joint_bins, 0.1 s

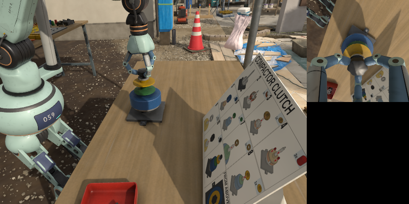R joints -13 21 90 -3 59 -3, 494 116 170, 1 0 -100, 95 30 1, 36, tips 0 -27 131, 22 12 131, -22 14 132. Torso joints 216. Base. Camera 837 -500 480, -38 76 -52, 91 42 -6

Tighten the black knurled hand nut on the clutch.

128 128 128 128 128 168 37 128 128 128 128 128 128 128 128 128 128 128 128 128
